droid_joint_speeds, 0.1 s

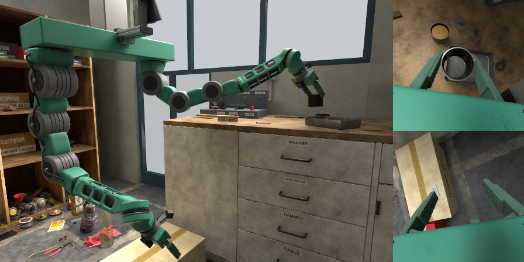R joints -9 -20 21 79 65 -96 126, 337 -41 425, -6 57 -82, 100 -2 -9, 104. L joints 30 56 38 24 131 92 0, 649 703 968, 37 62 -69, 86 -50 1, 67. Torso joints 51. Base. Camera 949 -627 988, -61 77 -15, 79 62 -1

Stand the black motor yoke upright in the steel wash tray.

[-0.02, -0.01, 0.00, 0.01, 0.00, 0.01, 0.01, 0.00, 0.01, -0.01, 0.01, 0.00, 0.00, 0.00, -0.01, 0.48, 0.000, 0.013, -0.001, -0.01]
